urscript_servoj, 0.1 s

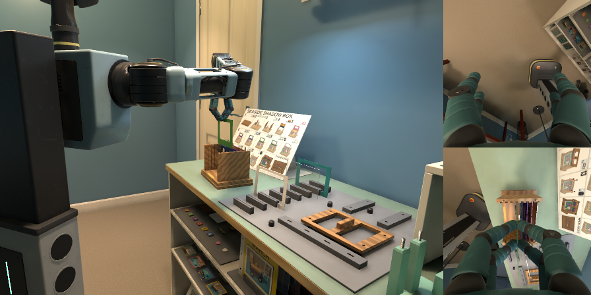R joints 92 38 -75 73 86 -108 83, 557 -244 1074, -3 -3 -100, 66 -75 0, 0, tips 19 -6 130, 19 7 131, -19 7 130, -19 -6 131. L joints -2 103 21 106 108 -104 111, 385 422 1132, 0 0 -100, 0 -100 0, 112, tips 19 66 131, 19 -66 131, -19 -66 131, -19 66 131. Torso joints 713. Base. Camera -534 -638 1203, 92 33 -21, 34 -94 2
servoj([1.5983, 0.6567, -1.3075, 1.2660, 1.4994, -1.8847, 1.4518]) # right
rq_move(255) # right
set_thumb([0.019, -0.006, 0.130]) # right
set_index([0.019, 0.007, 0.131]) # right
set_middle([-0.019, 0.007, 0.130]) # right
set_ring([-0.019, -0.006, 0.131]) # right
servoj([-0.0365, 1.7979, 0.3670, 1.8516, 1.8889, -1.8130, 1.9366]) # left
rq_move(0) # left
set_thumb([0.019, 0.066, 0.131]) # left
set_index([0.019, -0.066, 0.131]) # left
set_middle([-0.019, -0.066, 0.131]) # left
set_ring([-0.019, 0.066, 0.131]) # left
set_torso([0.713])
set_base([0.000, 0.000, 0.0000])

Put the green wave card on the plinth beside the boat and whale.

servoj([1.5892, 0.6318, -1.3183, 1.2362, 1.4861, -1.8775, 1.4445]) # right
set_thumb([0.019, 0.002, 0.127]) # right
set_index([0.019, -0.007, 0.125]) # right
set_middle([-0.019, -0.004, 0.125]) # right
set_ring([-0.019, 0.006, 0.125]) # right
servoj([-0.0349, 1.7966, 0.3668, 1.8524, 1.8888, -1.8144, 1.9373]) # left
set_base([0.000, 0.000, -0.0003])
